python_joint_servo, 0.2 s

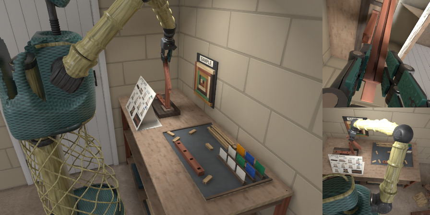R joints 138 12 45 101 -26 -44 138, 699 119 1272, 1 35 -94, -100 3 0, 27. Torso joints 784. Base. Camera 125 -1334 1670, 31 84 -44, 94 -35 -2
arm.servo_j([2.411, 0.212, 0.791, 1.757, -0.461, -0.773, 2.405])
arm.gripper.move(0.027)
torso.move(0.784)
base.move(0.000, 0.000, 0.000)

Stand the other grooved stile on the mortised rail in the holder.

arm.servo_j([2.383, 0.212, 0.865, 1.744, -0.420, -0.712, 2.416])
arm.gripper.move(0.000)
torso.move(0.783)
